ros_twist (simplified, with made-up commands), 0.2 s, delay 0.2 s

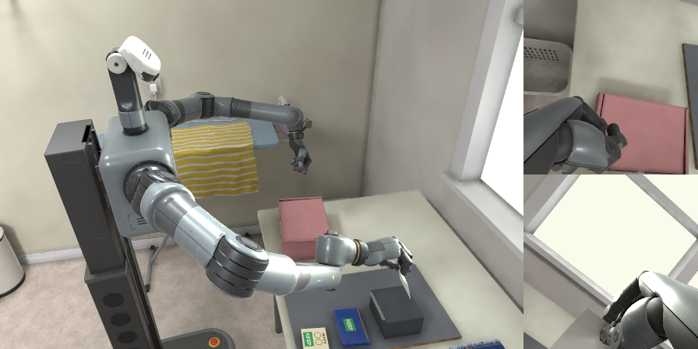R 663 -324 245, 55 -6 -84, 83 -10 55, 0, tips 17 40 123, 24 53 124, 6 52 124, -13 48 121. L 566 241 214, -56 -64 -52, -63 -8 77, 0, tips 38 -63 102, 25 -42 65, 6 -40 65, -13 -37 59. Base. Camera 159 -996 1034, 18 83 -53, 97 -24 -5

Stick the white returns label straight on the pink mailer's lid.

right_twist: {linear: {x: -0.038, y: 0.176, z: 0.006}, angular: {x: 0.02, y: -0.05, z: -0.05}}
right_gripper: {position: 0.000}
right_thumb: {thumb_x: 0.000, thumb_y: 0.000, thumb_z: 0.000}
right_index: {index_x: 0.000, index_y: 0.000, index_z: 0.000}
right_middle: {middle_x: 0.000, middle_y: 0.000, middle_z: 0.000}
right_ring: {ring_x: 0.000, ring_y: 0.000, ring_z: 0.000}
left_twist: {linear: {x: 0.000, y: 0.000, z: 0.000}, angular: {x: 0.00, y: 0.00, z: 0.00}}
left_gripper: {position: 0.000}
left_thumb: {thumb_x: 0.000, thumb_y: 0.000, thumb_z: 0.000}
left_index: {index_x: 0.000, index_y: 0.000, index_z: 0.000}
left_middle: {middle_x: 0.000, middle_y: 0.000, middle_z: 0.000}
left_ring: {ring_x: 0.000, ring_y: 0.000, ring_z: 0.000}
cmd_vel: {linear: {x: 0.000, y: 0.000}, angular: {z: 0.00}}
